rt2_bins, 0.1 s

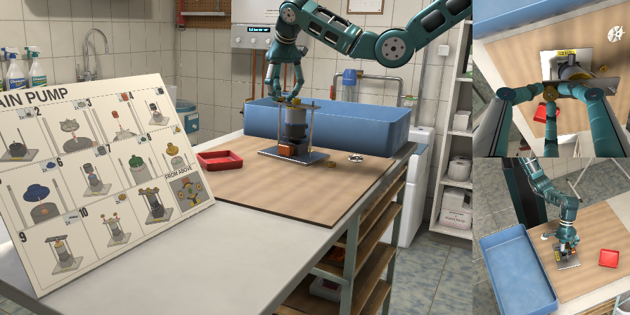R 604 168 175, 0 1 -100, -86 51 1, 29, tips 0 -23 152, 19 11 151, -20 12 151. Base. Camera -195 1160 371, 67 -68 -29, -71 -70 2

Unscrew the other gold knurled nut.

0 128 128 128 128 128 85 204 128 128 128 128 128 129 129 127 129 128 128 128
